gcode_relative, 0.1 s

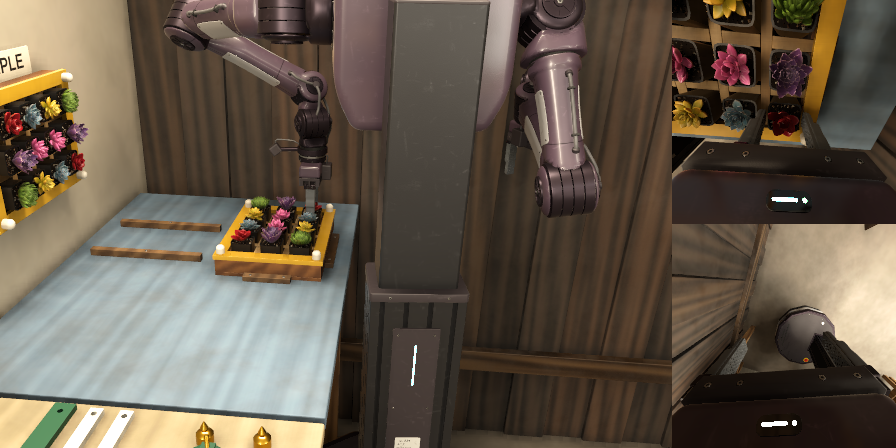R 277 -303 972, 0 0 -100, -93 -36 0, 110. L 327 183 869, -1 0 -100, 99 -11 -1, 51. Base. Camera -1025 164 1411, 92 -3 -40, -2 -100 2

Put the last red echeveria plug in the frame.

T2 G91 G1 X0.7 Y-1.3 Z17.0
